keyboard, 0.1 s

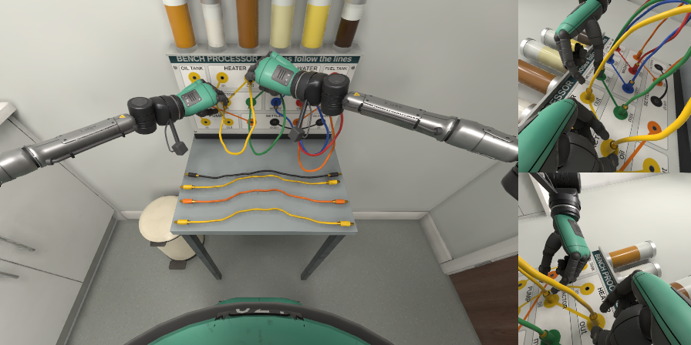R -6 319 527, -33 57 75, -82 -57 7, 11, tips 15 29 124, 15 65 126, 7 43 74, -10 41 65, -21 39 60. L -115 399 533, 26 70 67, -80 55 -26, 11, tips 15 -29 124, 15 -65 125, 7 -43 74, -10 -40 66, -21 -39 60. Base. Head 0 50. Camera 578, 0 80 59, 100 0 0

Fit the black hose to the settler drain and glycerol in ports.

R> d15 r6 s14 e2 L> a7 r5 s9 q1 x1
